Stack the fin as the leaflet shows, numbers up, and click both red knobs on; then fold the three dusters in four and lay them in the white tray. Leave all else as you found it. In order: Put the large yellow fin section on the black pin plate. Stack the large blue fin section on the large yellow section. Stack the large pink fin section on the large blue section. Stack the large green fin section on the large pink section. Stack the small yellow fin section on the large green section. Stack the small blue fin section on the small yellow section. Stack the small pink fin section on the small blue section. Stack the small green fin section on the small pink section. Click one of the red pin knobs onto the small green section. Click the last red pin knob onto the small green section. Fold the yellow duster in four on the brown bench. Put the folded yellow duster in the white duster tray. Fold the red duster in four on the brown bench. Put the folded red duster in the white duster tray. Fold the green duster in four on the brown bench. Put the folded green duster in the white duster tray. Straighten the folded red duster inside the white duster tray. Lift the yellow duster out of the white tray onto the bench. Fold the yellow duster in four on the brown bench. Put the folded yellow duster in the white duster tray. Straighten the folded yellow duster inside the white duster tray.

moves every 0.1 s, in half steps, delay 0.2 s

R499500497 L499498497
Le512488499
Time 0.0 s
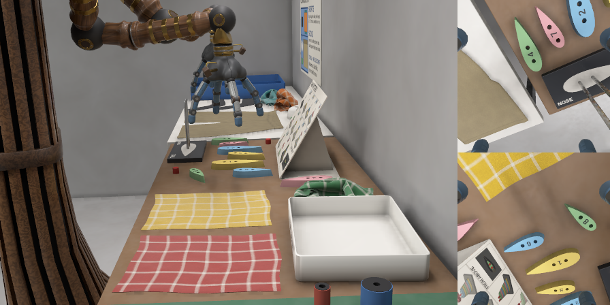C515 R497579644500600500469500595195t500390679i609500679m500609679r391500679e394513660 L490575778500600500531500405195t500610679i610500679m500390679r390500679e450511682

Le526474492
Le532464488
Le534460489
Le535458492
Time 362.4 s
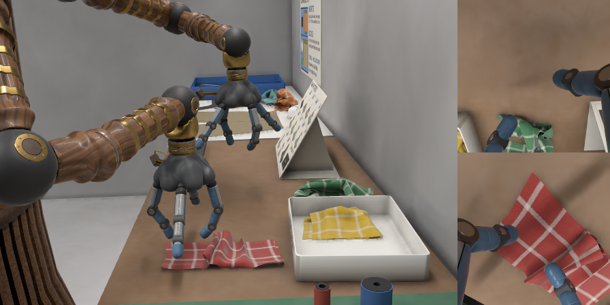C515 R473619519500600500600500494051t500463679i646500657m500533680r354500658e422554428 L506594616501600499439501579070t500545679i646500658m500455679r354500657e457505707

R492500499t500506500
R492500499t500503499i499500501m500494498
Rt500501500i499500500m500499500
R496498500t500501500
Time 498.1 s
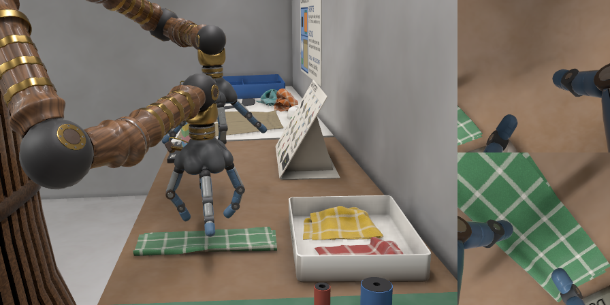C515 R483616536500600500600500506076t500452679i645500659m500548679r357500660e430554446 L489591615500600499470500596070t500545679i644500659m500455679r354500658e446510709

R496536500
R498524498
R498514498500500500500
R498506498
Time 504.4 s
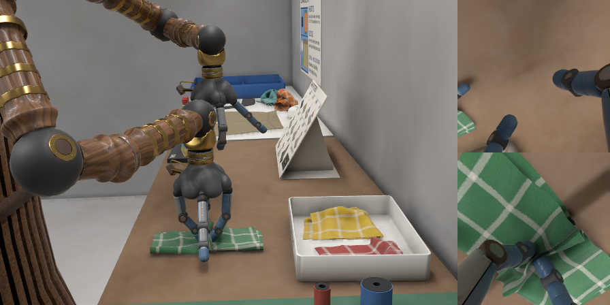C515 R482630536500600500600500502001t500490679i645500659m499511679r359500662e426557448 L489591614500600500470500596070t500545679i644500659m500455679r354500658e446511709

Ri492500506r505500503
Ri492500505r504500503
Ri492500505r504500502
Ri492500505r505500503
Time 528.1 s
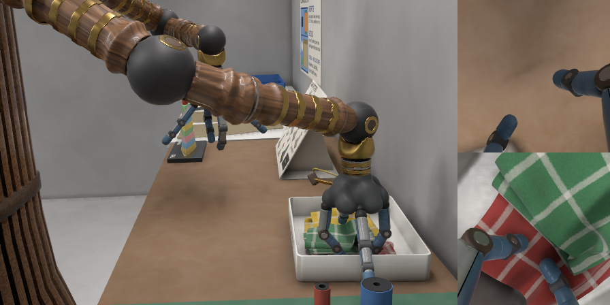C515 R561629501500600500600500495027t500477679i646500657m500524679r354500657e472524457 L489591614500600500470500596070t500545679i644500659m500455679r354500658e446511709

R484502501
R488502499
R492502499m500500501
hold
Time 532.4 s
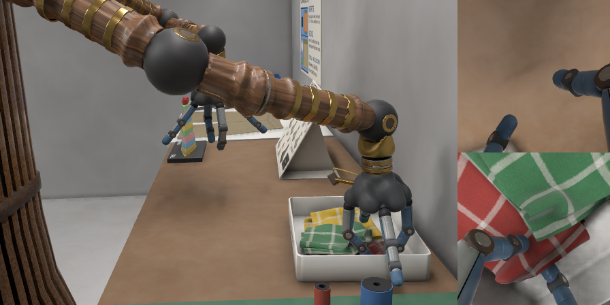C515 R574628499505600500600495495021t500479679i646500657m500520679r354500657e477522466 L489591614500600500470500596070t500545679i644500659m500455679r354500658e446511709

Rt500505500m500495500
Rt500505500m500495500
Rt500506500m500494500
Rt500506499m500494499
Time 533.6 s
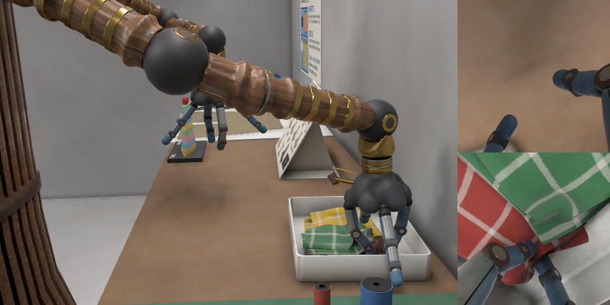C515 R574628499505600500600495495001t500491680i643500660m500512683r358500661e477522466 L489591614500600500470500596070t500545679i644500659m500455679r354500658e446511709

Ri492500506r508500506
Ri492500505r508500505
Ri492500505r508500505
Ri492500505r508500505
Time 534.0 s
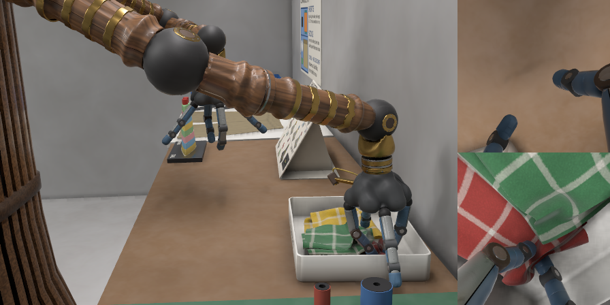C515 R574628499505600500600495495001t500491680i634500667m500512682r368500668e477522466 L489591614500600500470500596070t500545679i644500659m500455679r354500658e446511709

Ri492500505r508500505
Ri491500505r508500504
Ri491500504
Ri493500503r504500502
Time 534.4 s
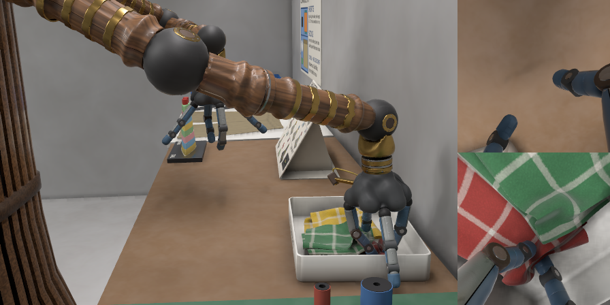C515 R574628499505600500600495495001t500491680i624500673m500512682r377500674e477522466 L489591614500600500470500596070t500545679i644500659m500455679r354500658e446511709

Rr504500502
Rr503500501
hold
R498498498
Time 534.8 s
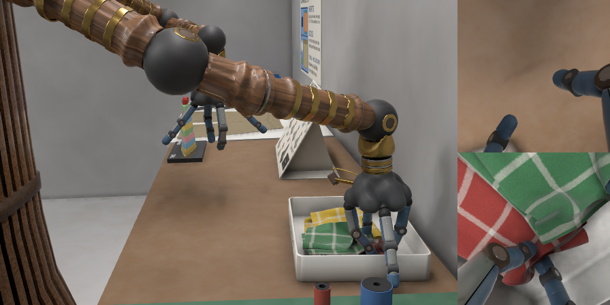C515 R574628499505600500600495495001t500491680i616500676m500512682r383500677e477522466 L489591614500600500470500596070t500545679i644500659m500455679r354500658e446511709

R496492498e508490507
R496486496
R496480494
R496478496
R499472492
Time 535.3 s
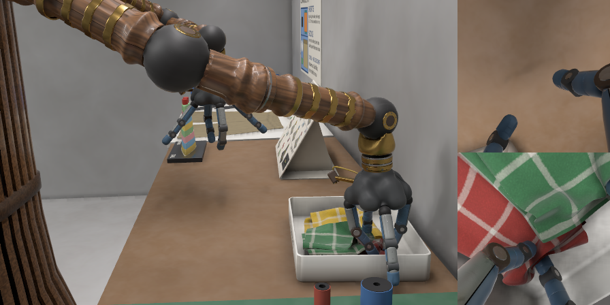C515 R574626499505600500600495495001t500491680i616500677m500512682r385500677e477520465 L489591614500600500470500596070t500545679i644500659m500455679r354500658e446510709

R497468492
R497466492
R498468494
R498474494
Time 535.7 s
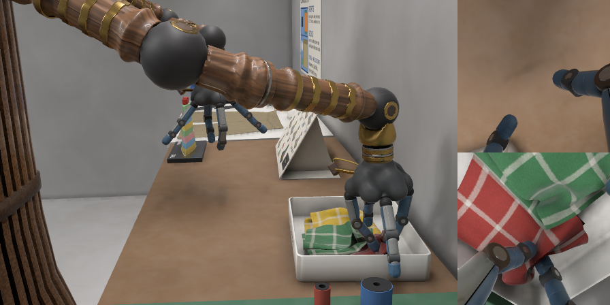C515 R574621498505600500600495495001t500491680i616500677m500512682r384500677e477519461 L489591614500600500470500596070t500545679i644500659m500455679r354500658e446510709

R496480496
R496484496
R498490498
hold
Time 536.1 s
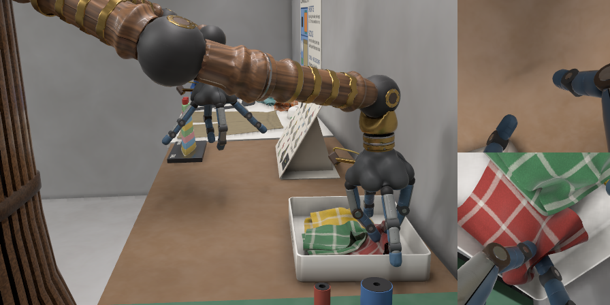C515 R574615497505600500600495495001t500491680i616500677m500512682r384500677e476517458 L489591614500600500470500596070t500545679i644500659m500455679r354500658e446510709

hold
R496498498
hold
hold
R498496498
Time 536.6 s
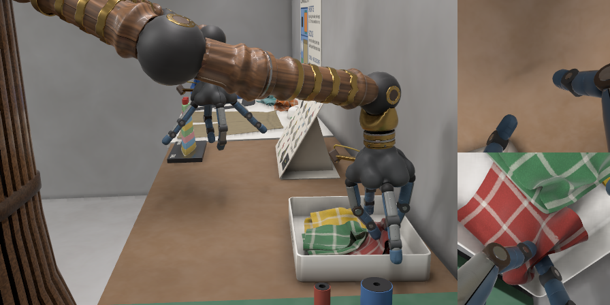C515 R574614496505600500600495495001t500491680i616500677m500512682r384500677e476516458 L489591614500600500470500596070t500545679i644500659m500455679r354500658e446510709

R498494494
R499492490
R499488488
R499486484e506488498
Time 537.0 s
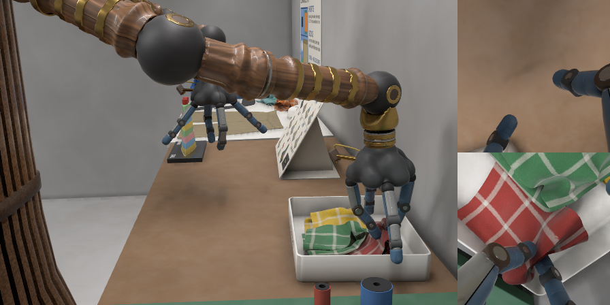C515 R574614496505600500600495495001t500491680i616500677m500512682r384500677e476516457 L489591614500600500470500596070t500545679i644500659m500455679r354500658e446510709

R499484482
R499482482
R497480484
R495478486500500502500
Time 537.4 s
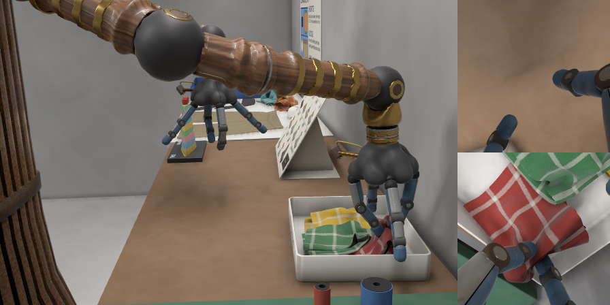C515 R575611492505600500600495495001t500491680i616500677m500512682r384500677e476514455 L489591614500600500470500596070t500545679i644500659m500455679r354500658e446510709

R495478488
R493478489500500502500
R491476491500500504500
R490474493
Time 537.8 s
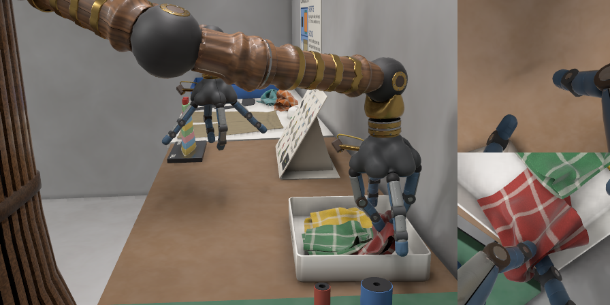C515 R574606489504600500600496495001t500491680i616500677m500512682r384500677e476513452 L489591614500600500470500596070t500545679i644500659m500455679r354500658e446510709

R490474493500500502500
R488476495500500504500
R486476497
R486476499e504486494
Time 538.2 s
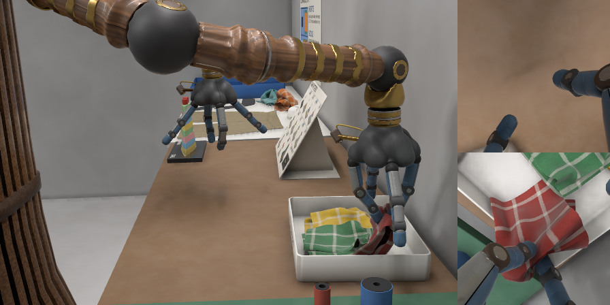C515 R572601488502600500600498495001t500491680i616500677m500512682r384500677e475511449 L489591614500600500470500596070t500545679i644500659m500455679r354500658e446510709

R486476499500500502500
R486476499
R484476503
R484478505
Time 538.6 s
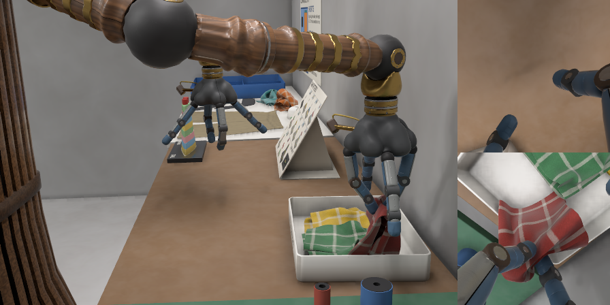C515 R570596488501600500600499495001t500491680i616500677m500512682r384500677e474508446 L489591614500600500470500596070t500545679i644500659m500455679r354500658e446510709

R484478505
R482478505
R482478507
R483478507
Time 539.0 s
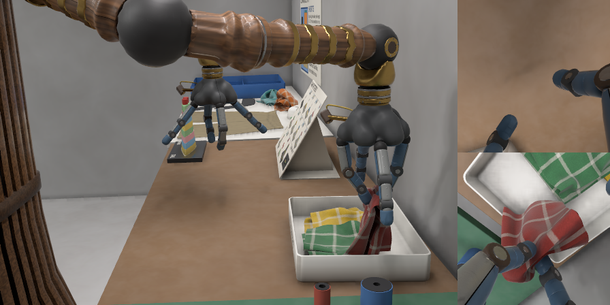C515 R566591489501600500600499495001t500491680i616500677m500512682r384500677e473508443 L489591614500600500470500596070t500545679i644500659m500455679r354500658e446510709

R484478505
R484478505
R484480505
R484482505
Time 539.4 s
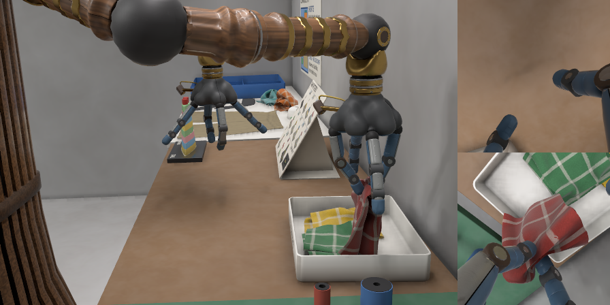C515 R563587490501600500600499495001t500491680i616500677m500512682r384500677e471507440 L489591614500600500470500596070t500545679i644500659m500455679r354500658e446510709

R486484503e504490498
R490486503
R492488501
R494492502
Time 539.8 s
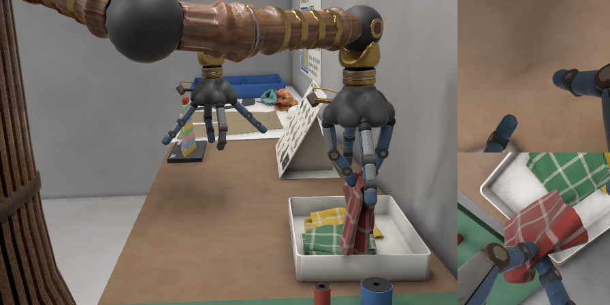C515 R560583492500600500600500495001t500491680i616500677m500512682r384500677e470506438 L489591614500600500470500596070t500545679i644500659m500455679r354500658e446510709

hold
R496498500
hold
hold
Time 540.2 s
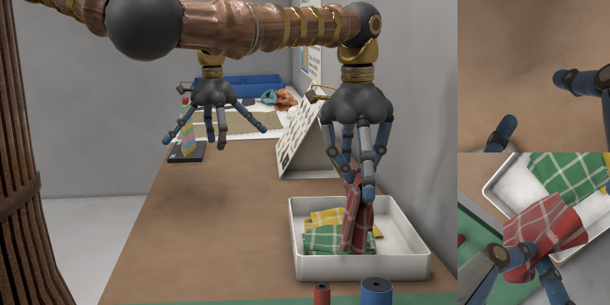C515 R559582492500600500600500495001t500491680i616500677m500512682r384500677e470505437 L489591614500600500470500596070t500545679i644500659m500455679r354500658e446510709

R498498500
hold
hold
R498498502
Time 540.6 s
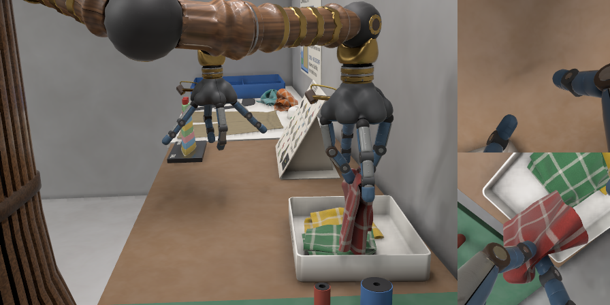C515 R559582492500600500600500495001t500491680i616500677m500512682r384500677e470505437 L489591614500600500470500596070t500545679i644500659m500455679r354500658e446510709

hold
R498498500
hold
hold
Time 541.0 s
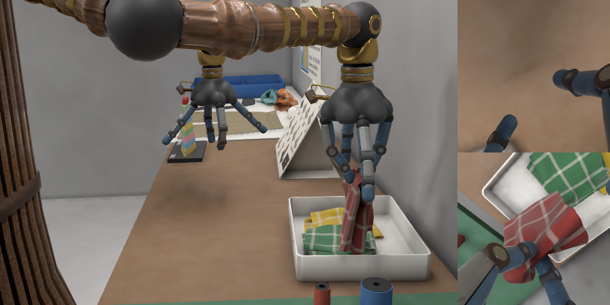C515 R559582492500600500600500495001t500491680i616500677m500512682r384500677e470505437 L489591614500600500470500596070t500545679i644500659m500455679r354500658e446510709

hold
hold
hold
hold
hold
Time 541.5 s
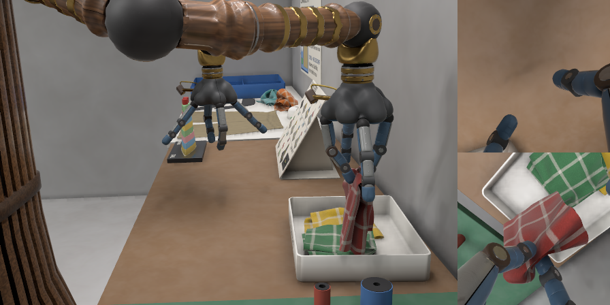C515 R559582492500600500600500495001t500491680i616500677m500512682r384500677e470505437 L489591614500600500470500596070t500545679i644500659m500455679r354500658e446510709

hold
R496498500
R494496500
R490494501
R488492503
R484492505
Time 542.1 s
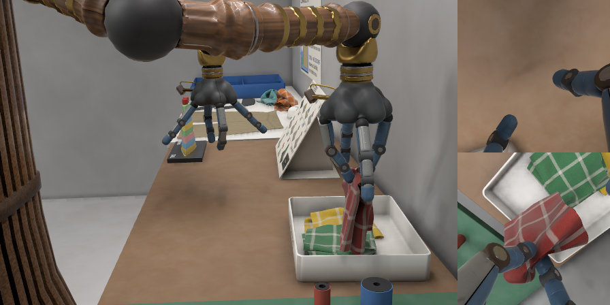C515 R559582492500600500600500495001t500491680i616500677m500512682r384500677e470505437 L489591614500600500470500596070t500545679i644500659m500455679r354500658e446510709

R480490507
R474490506
R470488506
R467490508
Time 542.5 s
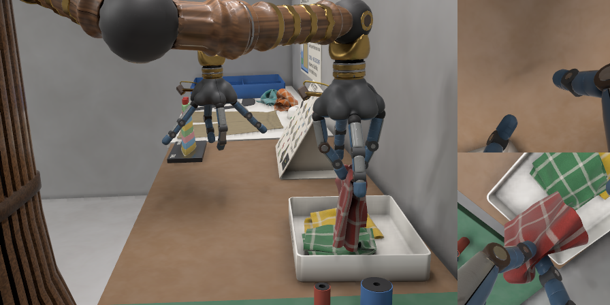C515 R555580494500600500600500495001t500491680i616500677m500512682r384500677e468505435 L489591614500600500470500596070t500545679i644500659m500455679r354500658e446510709

R465490510e495498492
R461492509
R461494509
R459498509
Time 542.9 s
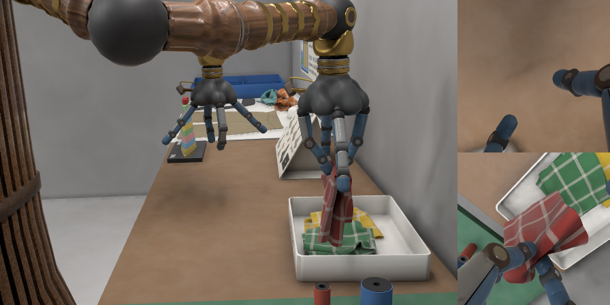C515 R548578496501600500600499495001t500491680i616500677m500512682r384500677e465506432 L489591614500600500470500596070t500545679i644500659m500455679r354500658e446511709

R459498509
R459498511
R459498511e491504491
R459498509e491502491
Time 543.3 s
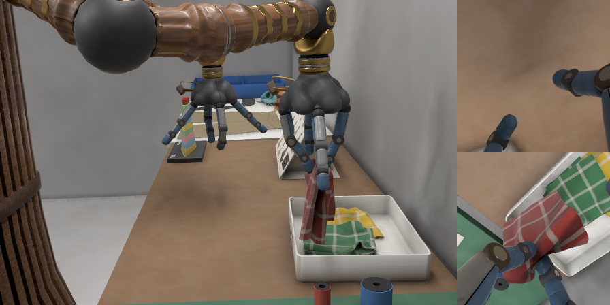C515 R540578498501600500600499495001t500491680i616500677m500512682r384500677e461508429 L489591614500600500470500596070t500545679i644500659m500455679r354500658e446510709

R459498509500498502500e490506493
R459500509e490508495
R461502509e488510495
R461502509e488510495
